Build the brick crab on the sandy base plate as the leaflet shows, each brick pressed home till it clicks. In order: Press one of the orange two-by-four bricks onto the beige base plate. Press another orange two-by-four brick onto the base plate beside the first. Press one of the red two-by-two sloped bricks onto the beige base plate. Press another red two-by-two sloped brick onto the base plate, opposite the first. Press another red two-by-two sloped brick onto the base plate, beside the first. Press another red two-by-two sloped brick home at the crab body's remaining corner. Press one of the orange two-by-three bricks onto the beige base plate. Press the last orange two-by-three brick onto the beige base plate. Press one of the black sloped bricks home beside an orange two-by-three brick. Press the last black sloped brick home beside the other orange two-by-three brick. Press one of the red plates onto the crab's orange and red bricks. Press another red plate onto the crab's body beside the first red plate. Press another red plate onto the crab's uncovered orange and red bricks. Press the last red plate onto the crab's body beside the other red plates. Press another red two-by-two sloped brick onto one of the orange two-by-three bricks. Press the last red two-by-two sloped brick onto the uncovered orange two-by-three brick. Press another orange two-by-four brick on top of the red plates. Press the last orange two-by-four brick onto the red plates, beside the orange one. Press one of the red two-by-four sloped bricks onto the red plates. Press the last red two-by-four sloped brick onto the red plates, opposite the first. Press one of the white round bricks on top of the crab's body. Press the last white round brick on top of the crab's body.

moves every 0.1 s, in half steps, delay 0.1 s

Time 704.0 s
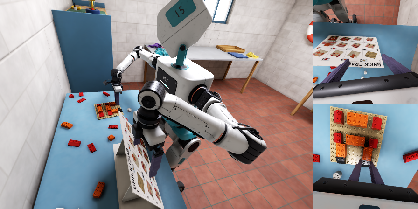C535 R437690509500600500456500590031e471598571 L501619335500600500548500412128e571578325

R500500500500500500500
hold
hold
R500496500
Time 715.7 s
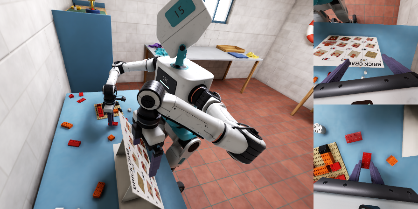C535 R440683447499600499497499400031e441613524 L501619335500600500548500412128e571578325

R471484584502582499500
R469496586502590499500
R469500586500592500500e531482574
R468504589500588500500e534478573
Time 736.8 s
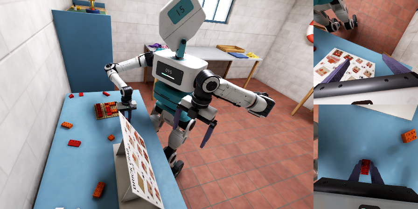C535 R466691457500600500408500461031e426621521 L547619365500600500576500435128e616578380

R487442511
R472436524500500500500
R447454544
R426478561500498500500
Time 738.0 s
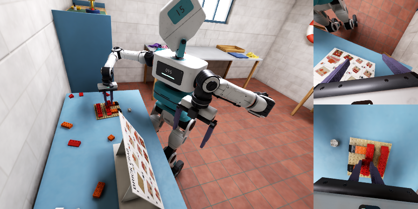C535 R425680491500600499409500458031e429603564 L547619366500600500576500435128e616578380

R483518515
R494512504
hold
hold
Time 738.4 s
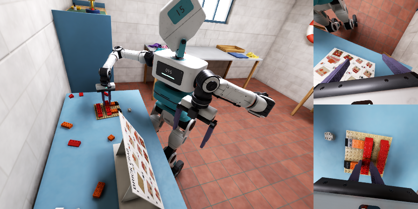C535 R421683493499600500409499458031e430603567 L547619365500600500576500435128e616578380

hold
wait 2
R500508500
R502516498
R504514498
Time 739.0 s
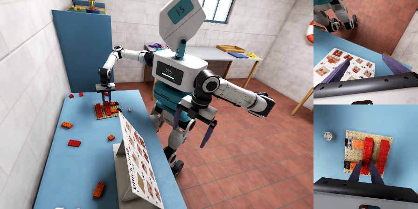C535 R422685493500600500409500458031e430603567 L547619365500600500576500435128e616578380

R504508498
R502506494
R501506492
R496506494
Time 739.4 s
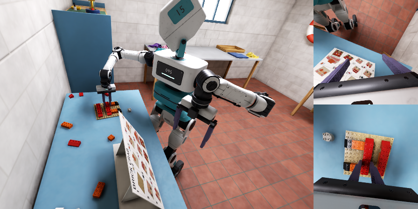C535 R422686492499600500409499458031e430604566 L547619366500600500576500434128e616578380

R494504498
R494502500
R496502502
R500514504
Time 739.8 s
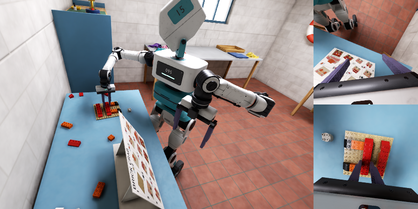C535 R421686492500600500409500458031e430604566 L547619365500600500576500435128e616578380

R504526504
R504526504
R504522504
hold
hold
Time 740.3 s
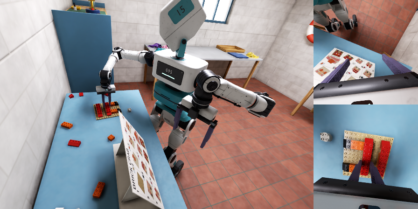C535 R421687492499600499409498458031e430604566 L547619366500600500576500435128e616578380

R502512502502500496505
R502502502502500496511
R502500500
hold
R500498500
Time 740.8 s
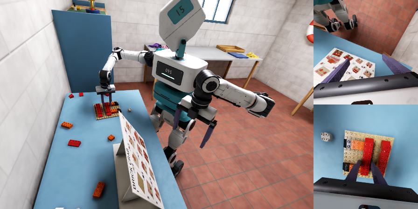C535 R422687492500600500409500458042e430604565 L547619365500600500576500435128e616578380

R500494500
R498478500
R492460501500502500510
R465454514498510500500
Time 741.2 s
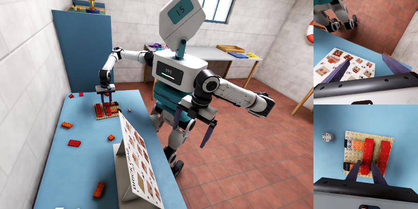C535 R421683492500600500409500458042e430603566 L547619365500600500576500435128e616578380

R434462523494520498500
R412476530490530497500
R399490533488540497500
R393498535486550497500
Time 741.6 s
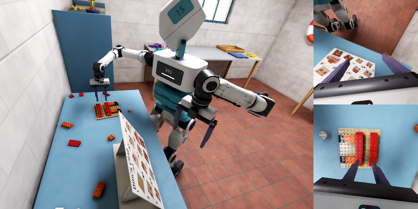C535 R405676498501600494403500476052e432600571 L547619365500600500576500435128e616578380

R393500535484554499500
R391500535484558503500
R389500534484560505500
R389500534483558507500
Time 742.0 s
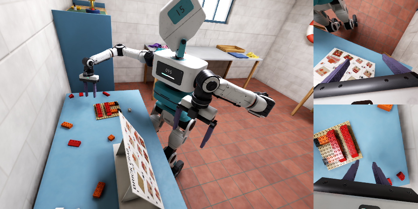C535 R384676504499599484401501512052e433599572 L547619366500600500576500435128e616578380

R387500536485556507500
R387500536487552509500e489502483
R391502535489546509500
R400504531491536509500
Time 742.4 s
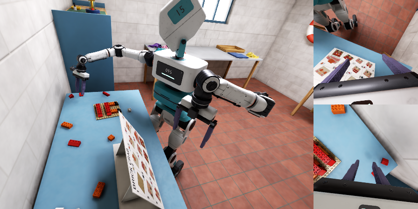C535 R356676514484596475417501556052e430601568 L547619366500600500576500435128e616578380

R412516528495526508500
R438530520
R463538509500504502500
R484532505
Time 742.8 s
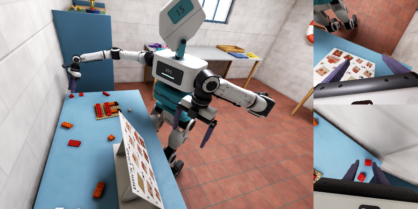C535 R340680520477594475427501569052e426606557 L547619365500600500576500435128e616578380

R496520500
R500510500
hold
hold
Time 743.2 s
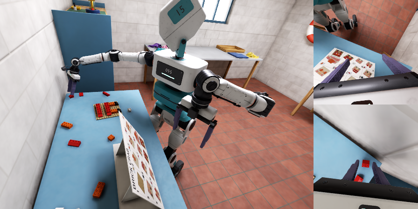C535 R339684520477594475428501569052e426607556 L547619365500600500576500435128e616578380

hold
R500512500500500502494
R498524498
R500532498
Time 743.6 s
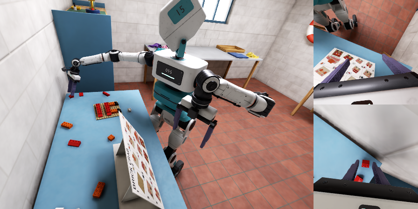C535 R339687520476594475428500569052e426608555 L547619366500600500576500435128e616578380

R500530498
R500518500
R500508500500500500460
R500502500500500500460
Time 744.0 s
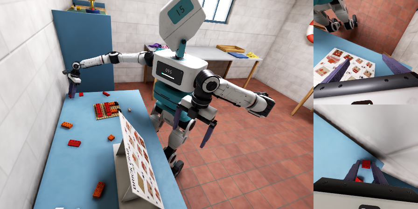C535 R339691520476594475428500569031e426610554 L547619365500600500576500435128e616578380

R500500500500500500490
R500500500500500500490
R500496500500500500490
R500478500
R502456498
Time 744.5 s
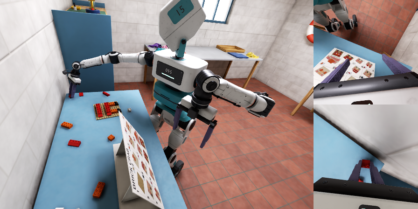C535 R339690519476594475428500569031e426609555 L547619365500600500576500435128e616578380

R523442490500498500500
R546440475500494500500
R573460459500488498500
R594482446500484498500
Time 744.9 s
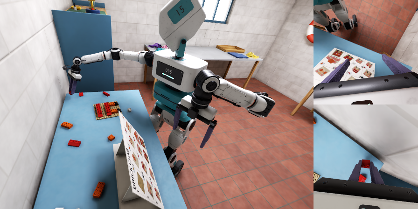C535 R344680517476594475426499568031e428604563 L547619365500600500576500435128e616578380

R600500443500482498500
R596508447498482498500
R579524455498488498500
R556538468498494498500
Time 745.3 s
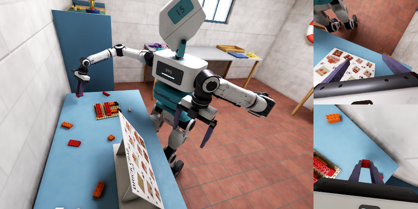C535 R365678505479594472419499558031e433599573 L547619365500600500576500435128e616578380

R529548482500496498500
R510552495500498498500
R500534500
hold
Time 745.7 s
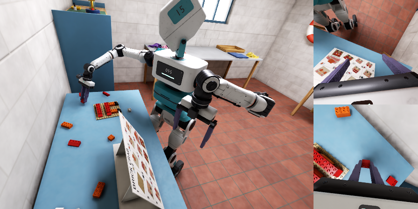C535 R372689501481594472417500555031e433601572 L547619365500600500576500435128e616578380

hold
hold
R500506500
R500512500
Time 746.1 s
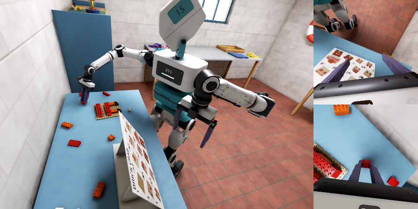C535 R372689501481594472417500555031e433601572 L547619365500600500576500435128e616578380

R502512500
R500506500500500500517
R500502500
hold
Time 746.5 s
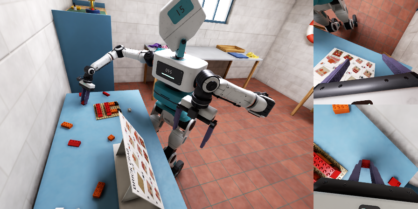C535 R372691501481594471417500555032e433601572 L547619365500600500576500435128e616578380

hold
R500498500
R500486500
R500472500504500498500
